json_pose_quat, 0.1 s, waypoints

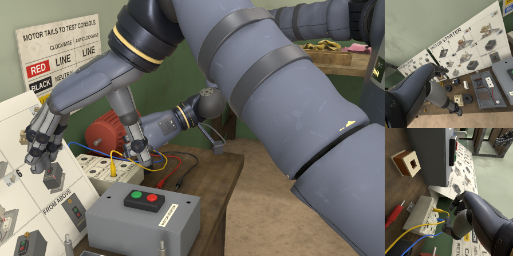R 621 -114 880, 80 -24 -55, 37 92 13, 8, tips 18 30 106, 18 63 107, 7 43 74, -10 40 66, -22 39 59. L 577 261 1067, 0 0 -100, -100 0 0, 96, tips 15 12 123, 21 -106 124, 4 -106 125, -13 -107 122, -28 -104 102. Base. Camera 451 659 1275, 3 -92 -39, -100 -3 1
{"right": {"position": [0.621, -0.114, 0.880], "rotation": [0.473, 0.196, 0.858, -0.031], "gripper": 0.008, "thumb": [0.018, 0.030, 0.106], "index": [0.018, 0.063, 0.107], "middle": [0.007, 0.043, 0.074], "ring": [-0.010, 0.040, 0.066], "little": [-0.022, 0.039, 0.059]}, "left": {"position": [0.577, 0.261, 1.067], "rotation": [0.000, 0.707, -0.707, 0.000], "gripper": 0.096, "thumb": [0.015, 0.012, 0.123], "index": [0.021, -0.106, 0.124], "middle": [0.004, -0.106, 0.125], "ring": [-0.013, -0.107, 0.122], "little": [-0.028, -0.104, 0.102]}, "base": [0.000, 0.000, 0.000]}

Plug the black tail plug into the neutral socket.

{"right": {"position": [0.583, -0.119, 0.889], "rotation": [0.298, 0.405, 0.863, 0.045], "gripper": 0.024, "thumb": [0.017, 0.018, 0.106], "index": [0.017, 0.075, 0.107], "middle": [0.007, 0.044, 0.074], "little": [-0.021, 0.039, 0.059]}, "left": {"position": [0.577, 0.262, 1.067]}, "base": [0.000, 0.000, 0.001]}
